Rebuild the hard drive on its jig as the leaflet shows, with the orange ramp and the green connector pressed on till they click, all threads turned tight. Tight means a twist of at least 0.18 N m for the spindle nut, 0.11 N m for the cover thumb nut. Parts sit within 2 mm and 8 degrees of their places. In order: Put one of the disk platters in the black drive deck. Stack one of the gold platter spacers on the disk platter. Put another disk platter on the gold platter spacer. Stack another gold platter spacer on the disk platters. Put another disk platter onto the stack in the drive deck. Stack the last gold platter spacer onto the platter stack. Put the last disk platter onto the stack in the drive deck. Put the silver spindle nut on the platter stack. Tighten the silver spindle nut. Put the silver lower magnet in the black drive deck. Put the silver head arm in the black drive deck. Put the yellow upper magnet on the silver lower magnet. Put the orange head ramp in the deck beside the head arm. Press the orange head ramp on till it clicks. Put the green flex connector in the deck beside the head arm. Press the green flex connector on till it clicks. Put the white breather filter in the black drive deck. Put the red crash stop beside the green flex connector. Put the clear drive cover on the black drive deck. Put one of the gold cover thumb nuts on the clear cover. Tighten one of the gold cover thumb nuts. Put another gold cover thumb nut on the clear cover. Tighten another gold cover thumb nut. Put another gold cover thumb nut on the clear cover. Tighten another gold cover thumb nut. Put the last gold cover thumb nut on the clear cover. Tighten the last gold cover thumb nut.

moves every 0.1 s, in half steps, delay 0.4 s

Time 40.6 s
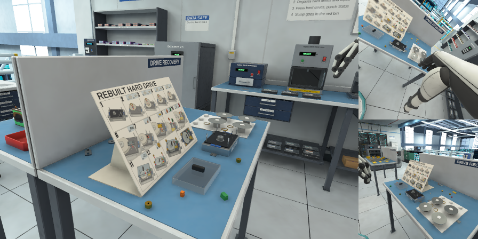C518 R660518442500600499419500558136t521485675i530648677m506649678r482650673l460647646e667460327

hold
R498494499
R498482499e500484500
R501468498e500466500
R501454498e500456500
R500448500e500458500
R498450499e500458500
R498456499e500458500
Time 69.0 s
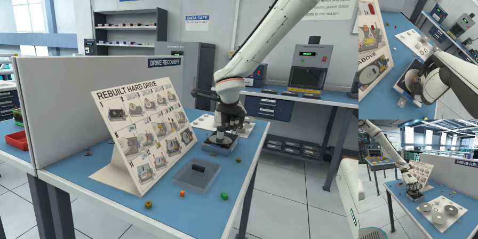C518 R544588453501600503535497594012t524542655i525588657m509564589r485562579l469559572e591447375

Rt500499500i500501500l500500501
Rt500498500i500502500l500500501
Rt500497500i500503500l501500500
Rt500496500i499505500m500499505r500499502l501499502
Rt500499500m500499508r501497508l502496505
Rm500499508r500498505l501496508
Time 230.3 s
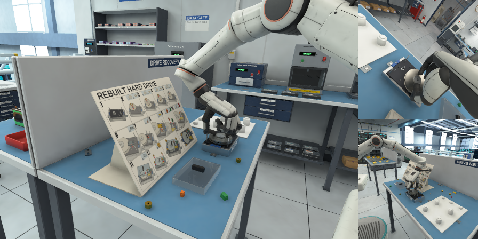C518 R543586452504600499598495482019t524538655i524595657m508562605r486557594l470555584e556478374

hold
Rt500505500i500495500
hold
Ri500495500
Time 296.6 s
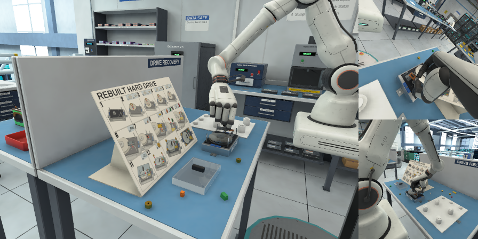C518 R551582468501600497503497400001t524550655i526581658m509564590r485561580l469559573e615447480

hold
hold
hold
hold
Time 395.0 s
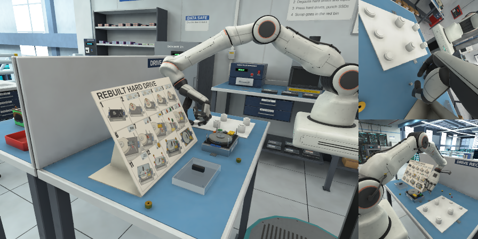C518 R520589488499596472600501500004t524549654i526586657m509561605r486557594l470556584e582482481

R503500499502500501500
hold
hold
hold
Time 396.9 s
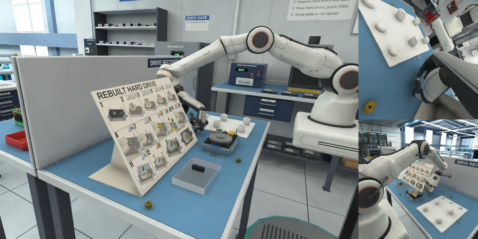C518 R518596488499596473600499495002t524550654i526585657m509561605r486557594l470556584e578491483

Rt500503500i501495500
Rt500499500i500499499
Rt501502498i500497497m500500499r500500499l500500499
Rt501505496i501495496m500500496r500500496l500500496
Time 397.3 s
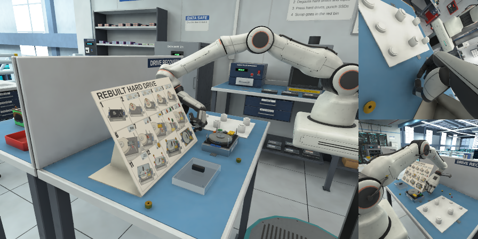C518 R518596488499596473600499495000t524554655i526580657m509561605r486557594l470556584e578491483

Rt501507496i501494497m500500495l501500496
Rm500500495r500500496l501501496
R503494499m500500495r500500496l501501496
R503490499t501508497i501493497m500500496r500500496
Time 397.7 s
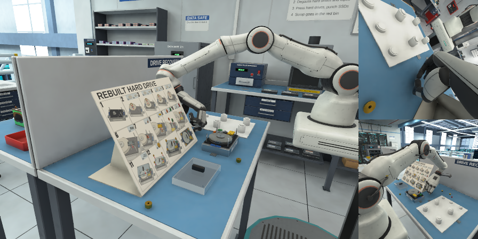C518 R518596488499596473600499495000t524554655i526578656m509561604r486557593l470556584e578491483

R503488499m500500496r500501496l500501497
R503492502m500500496r500501496l500501497
hold
Rm500500496r500501496l500501497
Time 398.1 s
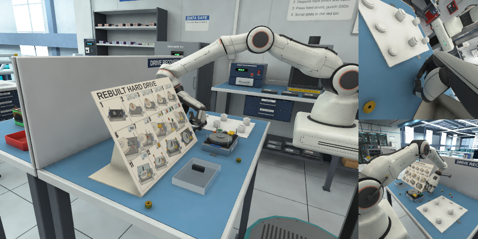C518 R518595488499596473600500495000t524554654i526578657m509562597r486556587l470557578e578490482

R503498499
Rm500501497r499502498l500501498
hold
Rm500502499r499502499l500501499
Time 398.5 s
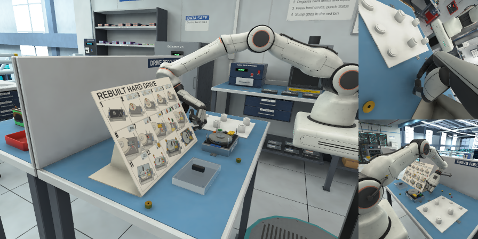C518 R518594488499596473600500495000t524554655i526578657m509562593r486557583l470558575e578490483

hold
Rr500502499
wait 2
R509482496
R515466491499504502500
R526452481499508502500
R541450471498512499500
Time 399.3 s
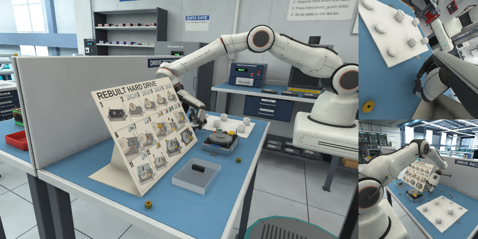C518 R518594488499596473600499495000t524554655i526578657m509564589r486561580l469560572e578490482

R554446458498516499500
R565446449498520499500
R572452441499522497500
R576466439499522497500
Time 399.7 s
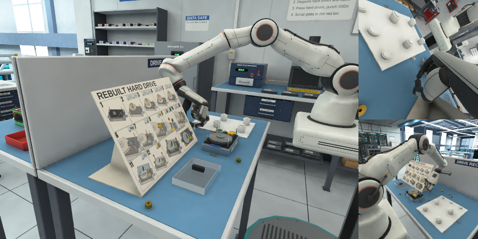C518 R521588485497596472600500492000t524554655i526578657m509564589r486561580l469560572e582483482

R578480435499520497500
R580490436499520497500
R576498439499518497500
R570506444498516499500
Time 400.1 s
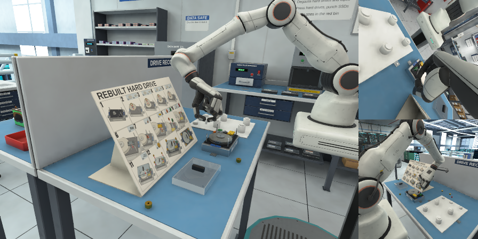C518 R535577473493596474597501476000t524554655i526578657m509564589r486561580l469560572e597460477

R549518462498512499500
R529528480498506499500
R512534491498502499500
R504530498
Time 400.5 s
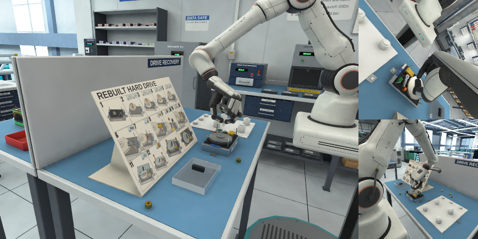C518 R551576460489596476592501462000t524554655i526578657m509564589r486561580l469560572e610450472

R503518502
hold
hold
hold
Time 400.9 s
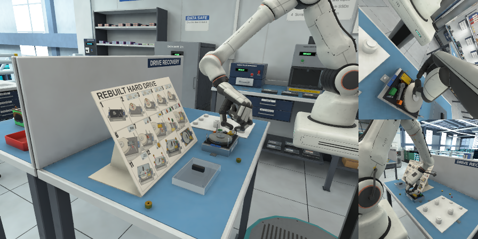C518 R556582456488597477590501457000t524554655i526578657m509564589r486561580l469560572e609450472

hold
hold
hold
R503502499
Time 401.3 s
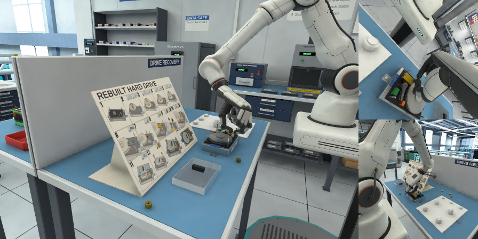C518 R557584456488596476591500458000t524554655i526578657m509564589r486561580l469560572e608451472

R504506498
R503508499
R502506501
R502506501t502508496
R502508501
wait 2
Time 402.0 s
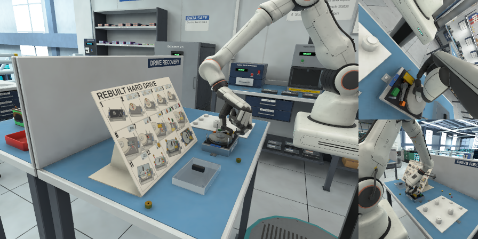C518 R557585456489596476591500458000t524554655i526578657m509564589r486561580l469560572e607451472

R502500501500500500500
hold
hold
Rt501504498i501497499
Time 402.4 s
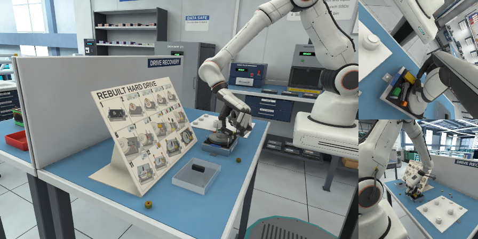C518 R557586456489596476591500458000t524554655i526578657m509564589r486561580l469560572e607452472

R504500500t500499500i500499500
Ri500501500
Rt500498500i499502500
Rt500497500i499503500
Rt500496500i499504500
Rt500495501
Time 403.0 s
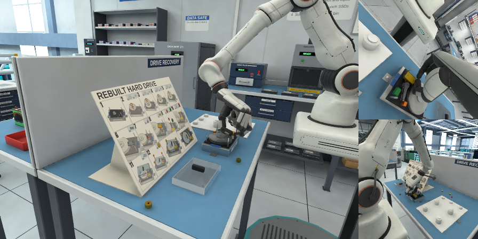C518 R557586456489596476591500457000t524554655i526578657m509564589r486561580l469560572e607452472

R502498501i500502500
Rt501497501
Rt501497501
hold
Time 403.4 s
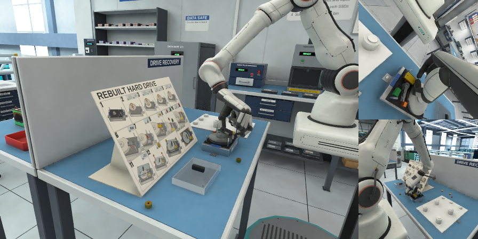C518 R557586456489596476591500457000t524552654i526581657m509564589r486561580l469560572e607452472

hold
R504494500
R504488500r501500500l499500500
R504486498502500497500t500502500m500499504r501499502l500499502
R507490493508500491500m500498509r500499505l501496504
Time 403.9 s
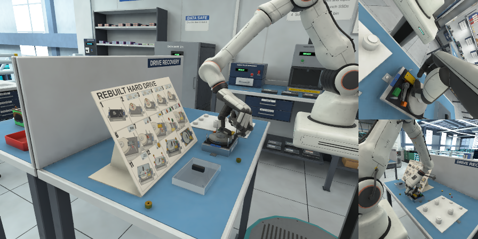C518 R557586456489596476591500457004t525548655i526583657m509564589r486561580l469560572e607452472

R512496489511498486500m500497511r499498505l501498505
R512498489514498485500m500498507r499498509l501498508
R508500491509500489500m500499505
R507506497503500495500i500500499m500500503r500499507l501500504
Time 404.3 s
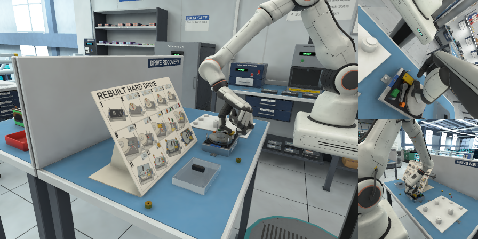C518 R557584455490597478591499458004t525548655i526583657m509563592r487560581l468559573e608451471

R504510500m500500503r500500503l501500502
R502508501500500500500m500501502r500500502l501500502
R502506501t499500500m500501502r500500501
R503508502t499500500l500499502
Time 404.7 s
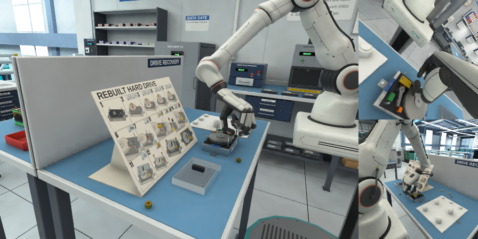C518 R560585453500599486591494458001t525549655i526584657m509560602r486558590l469556581e605453468

Rm499501501
hold
R503504499
hold
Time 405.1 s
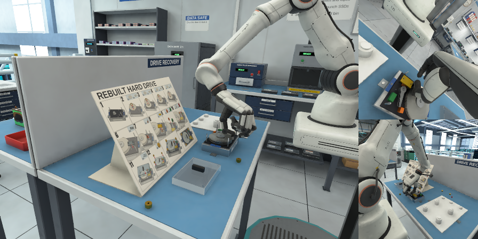C518 R560586454500599486591494458001t525550654i526584656m509561604r486558593l470556583e604454468

Rt500499502
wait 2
R504482500t500497502i499501500
R502460504500498500500t500496502m500500501
R488452528500488500500t500498500
R472462556502476501500
R459480581504466500500t500501499
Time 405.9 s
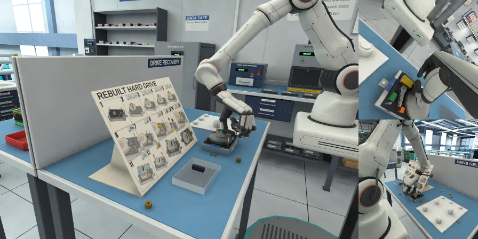C518 R560586454500599486591494458001t524550654i526584656m509562605r486558593l469555585e604453468

R451494597506458501500
R445504607506454501500i501500500
R444510609508454503500
R444516609508452505500
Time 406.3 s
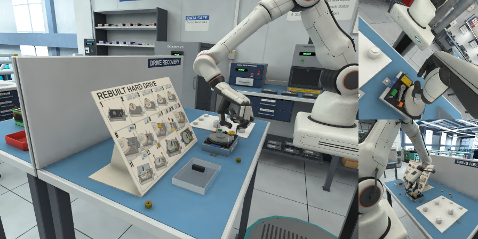C518 R555578461500599486595495469004t524548655i525585657m509561606r486558593l469555585e604454470

R445520604507452507500i499500500
R444522602507452507500
R440522604507450507500
R438522603507452507500
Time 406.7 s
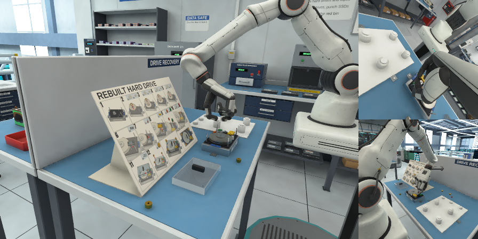C518 R545578481503599489600497498004t524548654i526585657m509561606r486558593l469555585e597460473

R438524603507452507500
R439524599507452504500
R439522591507454504500
R446518579508460505500
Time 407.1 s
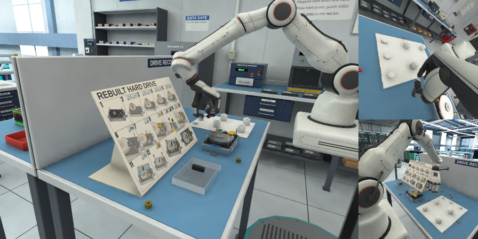C518 R532583503502600492594500534004t524548654i525585657m509561606r486558593l469555585e590468477

R458516563508468505500
R468512548507474504500i501500500
R474510538505480503500
R486504522
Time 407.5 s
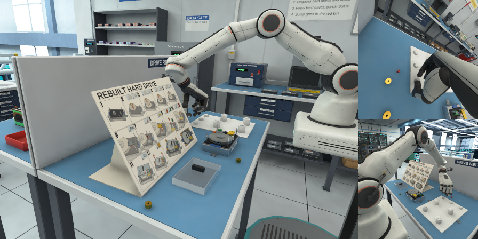C518 R516589527502600496574501567004t524548654i525585657m509561606r486558593l469555585e584479483

R496500510502496504500i499500500
hold
R503498499
R503500499500500500500
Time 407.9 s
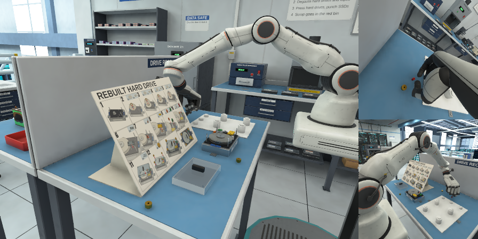C518 R509592535502600499562500578004t524548654i526585657m509561606r486558593l469555585e583482484

hold
hold
hold
R503508502
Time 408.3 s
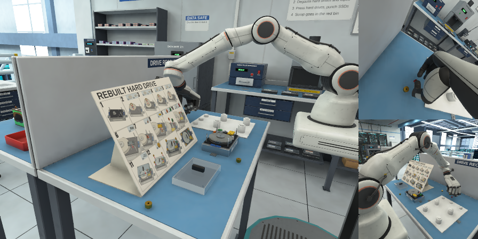C518 R509592537500600500561500579004t524548654i525585657m509561606r486558593l469555585e583482485

R505518503
R505520503
R503512502
hold
hold
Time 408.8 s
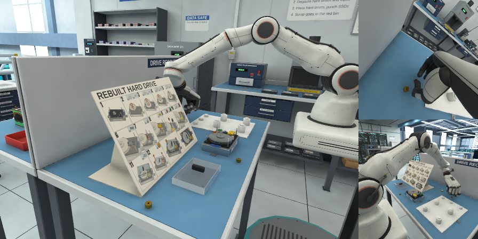C518 R509593537501600500561500579004t524548654i525585657m509561606r486558593l469555585e582482485

R503498499
hold
hold
R502498501
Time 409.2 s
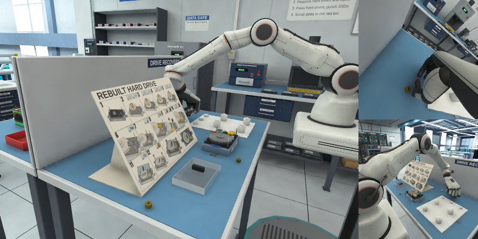C518 R509596537501600500561500579004t524548654i525585657m509561606r486558593l469555585e582484485

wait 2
Rt500502500i501497500
Rt500505500i501495500
Ri501495500
Rt500504500i500495500
Rt500503500i500495500
Rt500503500i500495500
Rt500499500i500498499
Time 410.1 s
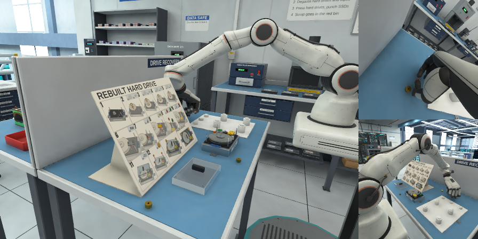C518 R509596537501600500561500579001t524550654i526583657m509561606r486558593l469555585e582484485

Rt501501499i501497498m500500499l501501499
Rt501505497i501495496m500500496r500500496l501501497
Rt501508496i501493496m500500495l501501496
Rm500500495r500500496l501501496
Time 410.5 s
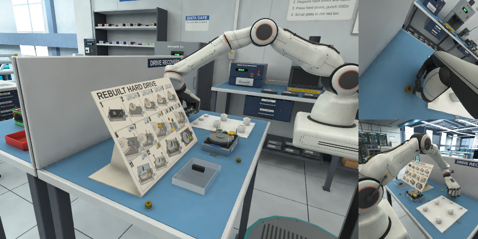C518 R509596537501600500561500579000t524554655i526578658m509561605r486558593l469555585e582484485

R503496499m500500495r500500496l501501496
R503492499m500500496r500500496
R502490501m500500496r500501496l500501497
R503490502m500500496r500501496l500501497
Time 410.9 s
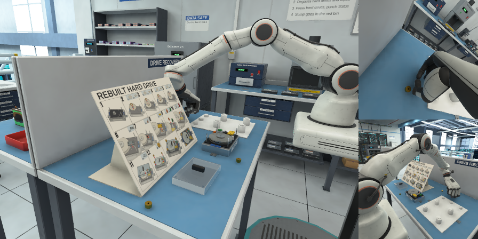C518 R509596537501600500561500579000t524553655i527577657m509561602r486558590l470556582e582484485

Rm500500496r500501496l500501497
R503496499m500500496r499501496l500501497
Ri501493497m500501496l500501497
Rt502508496r499502498
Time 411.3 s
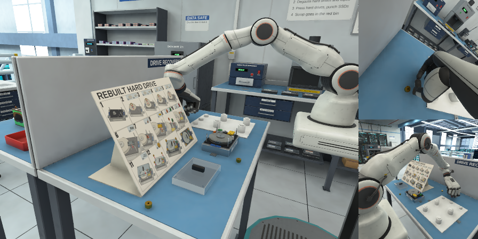C518 R509595537501600500561500579000t524553655i526577656m509562596r486558586l470557577e582483485

hold
Rm500502499r500502499
hold
hold
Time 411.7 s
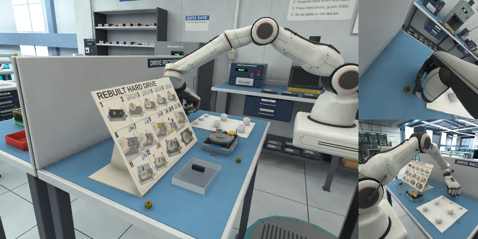C518 R509594537501600500561500579000t524553655i526577657m509562591r486559581l469559573e582483485

R509486494500502500500
R516474482500506500500
R526466462499510502500
R537468448500514500500
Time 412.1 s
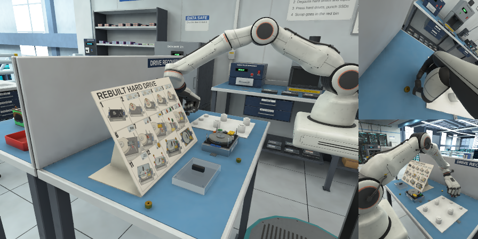C518 R509595537501600500561500579000t524553655i526577657m509564589r486561580l469559572e582483485

R546470434502516501500
R553470422502518501500
R556468417500520500500
R556470417499522497500
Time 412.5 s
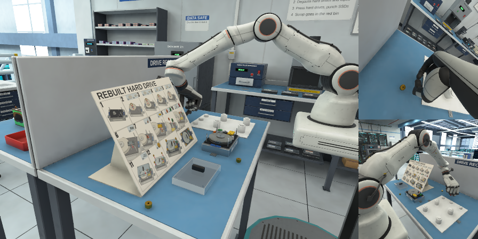C518 R512590533500600500564500577000t524553655i526577657m509564589r486561580l469559572e585478483

R557472415499522497500
R556474414500522500500
R556478414500522500500
R557480415499522497500
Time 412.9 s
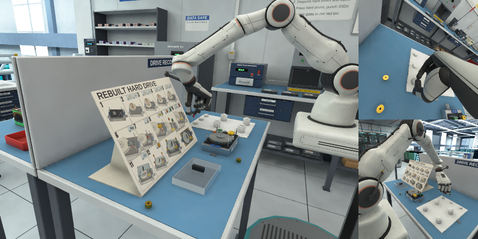C518 R522584517498600501574500568000t524553655i526577657m509564589r486561580l469559572e591467476

R558482414499522497500
R557486413499522497500
R554494416499520497500
R548504426498518499500
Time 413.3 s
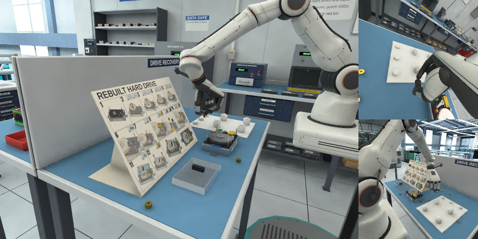C518 R534578499498600503584500555000t524553655i526577657m509564589r486561580l469559572e598458469

R537518448498514499500
R523530470498508499500
R509534489
R504530498
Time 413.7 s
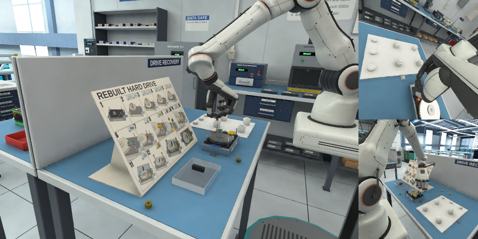C518 R546576481499600505591499541000t524553655i526577657m509564589r486561580l469559572e604453463

R502518501
hold
hold
hold
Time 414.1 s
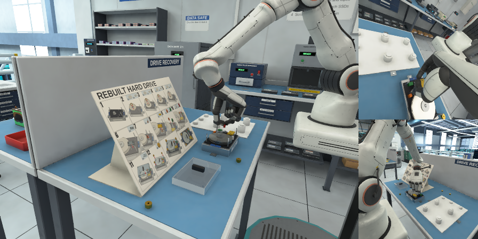C518 R551582473499600505594499535000t524553655i526577657m509564589r486561580l469559572e604454460

hold
hold
hold
R504500498499502494500
R506502499497502489500
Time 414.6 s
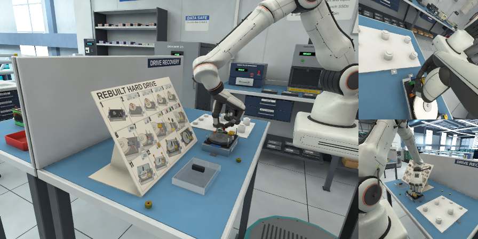C518 R551584473499600504594499535000t524553655i526577657m509564589r486561580l469559572e603455461

R503504499498500492500
hold
R504502500
R503502502
R502504501
